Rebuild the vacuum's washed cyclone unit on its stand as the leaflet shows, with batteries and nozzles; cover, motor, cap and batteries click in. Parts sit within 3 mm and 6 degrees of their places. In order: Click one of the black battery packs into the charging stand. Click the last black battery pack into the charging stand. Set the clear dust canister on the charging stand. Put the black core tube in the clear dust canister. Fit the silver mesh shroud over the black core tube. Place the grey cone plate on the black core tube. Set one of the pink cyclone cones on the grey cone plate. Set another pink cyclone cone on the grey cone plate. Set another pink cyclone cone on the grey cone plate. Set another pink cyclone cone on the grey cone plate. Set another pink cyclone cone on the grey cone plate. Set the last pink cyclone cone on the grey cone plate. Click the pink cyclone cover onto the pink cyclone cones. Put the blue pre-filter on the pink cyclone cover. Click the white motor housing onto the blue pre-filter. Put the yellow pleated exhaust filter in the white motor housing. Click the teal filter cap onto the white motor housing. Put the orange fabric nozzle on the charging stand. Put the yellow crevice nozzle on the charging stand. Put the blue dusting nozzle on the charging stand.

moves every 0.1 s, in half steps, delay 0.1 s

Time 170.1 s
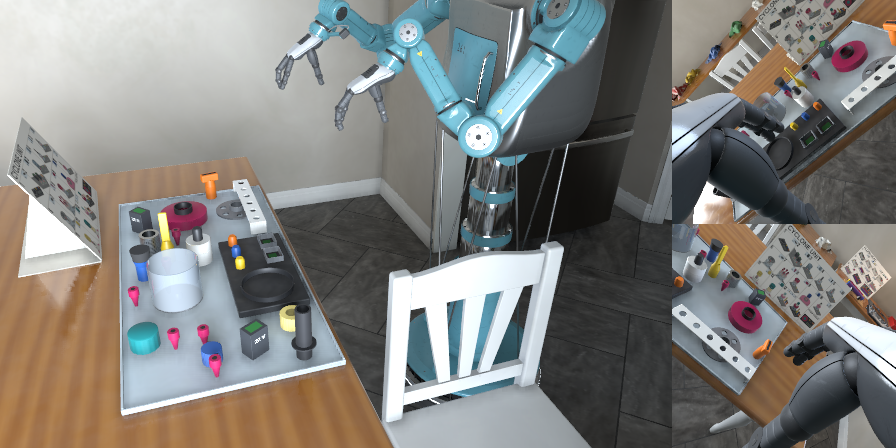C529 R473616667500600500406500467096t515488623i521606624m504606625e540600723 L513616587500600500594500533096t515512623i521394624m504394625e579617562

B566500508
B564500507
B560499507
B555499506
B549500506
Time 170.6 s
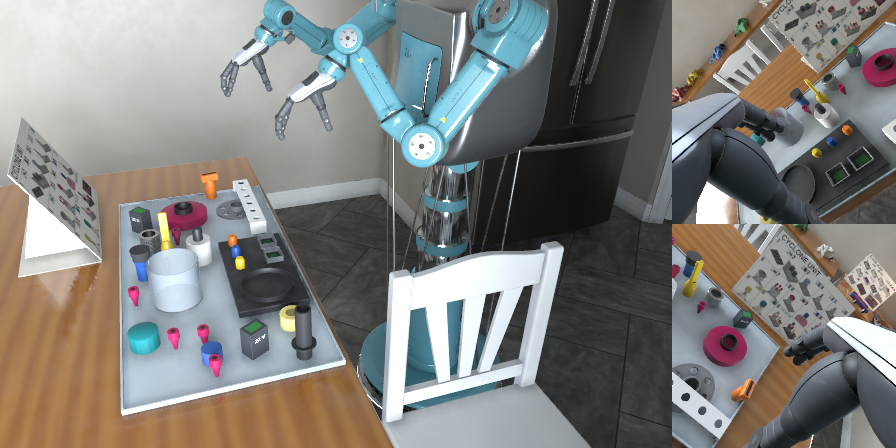C529 R437616651500600500407500464096t515488623i521606624m504606625e503600709 L479617572500600500593500536096t515512623i521394624m504394625e546617549

B542500505
B534500504
B525500503
B516500502
B508499501
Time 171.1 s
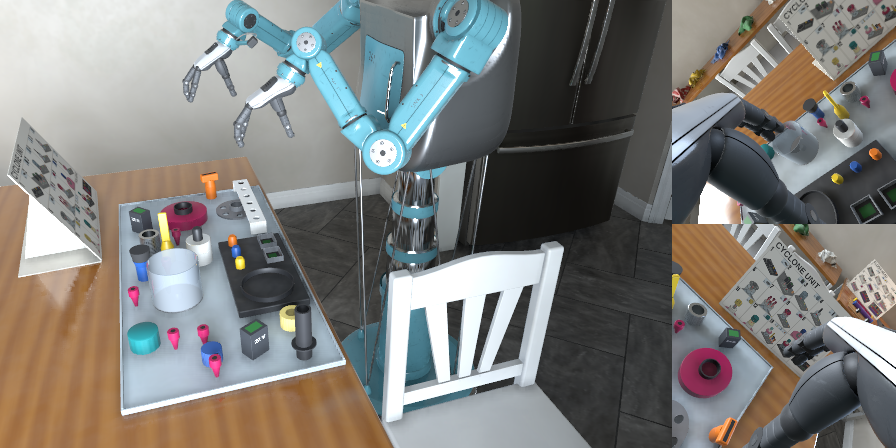C529 R416616640500600500407500463096t515488623i521606624m504606625e480600700 L460617563500600500593500537096t515512623i521394624m504394625e527617541

hold
hold
hold
hold
hold
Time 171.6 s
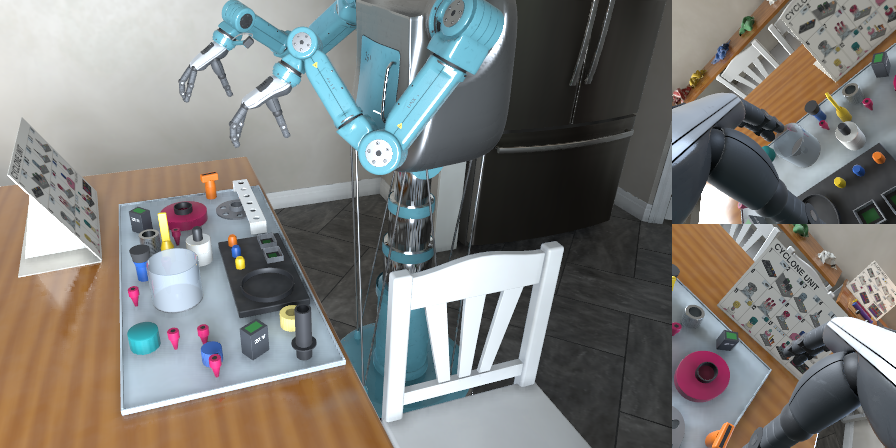C529 R414616640500600500407500462096t515488623i521606624m504606625e479600699 L458616562500600500593500538096t515512623i521394624m504394625e525617541

hold
hold
R486494486500496500500t500504501i500496501m500496500 L500496478500504500500t500496501i500504501m500504500e499496470
R467490470500490500500t500510501i500490501m500490500 L501494452500512500500t500490501i500510501m500510500e502492437
R449484451500482500500t500511501i500488501m500488500 L499492425500520500500t500489501i500512501m500512500e506484399
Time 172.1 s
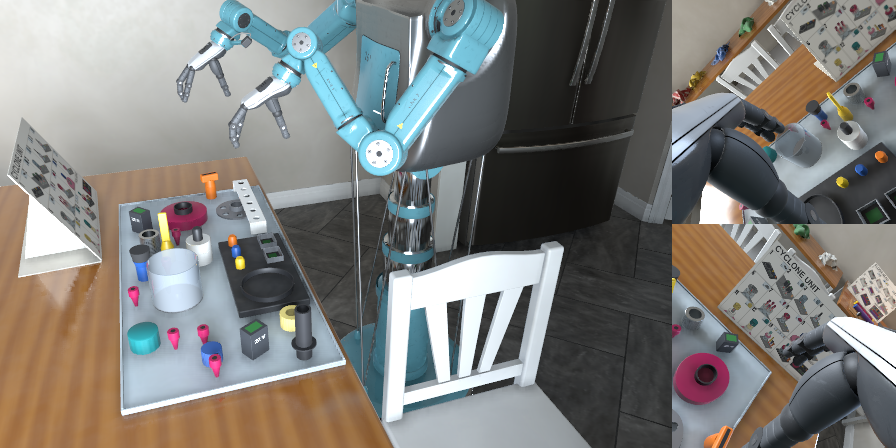C529 R412615638500600500408500461096t515490624i521603625m504604625e477600698 L458616560500600500593500535096t515510624i521397625m504396625e525616538

R438480440500474500500t500506500i500495500m500489500 L499490408500528500500t500494500i500505500m500511500e517474378
R432478434500468500500t500505500i500496500m500495500 L501486403502534499500t500495500i500504500m500505500e529472386
R430476435500464500500t500505501i500497500m500499500 L502486405502538499500t500495500i500503500m500501500
R430476435499462503500t501520501i500487501m500495500 L502488409500540500500t500480501i500513501m500505500
R431478437499462503500t500501500i500500499m500499500 L500490412500540500500t500498500i500501500m500501500
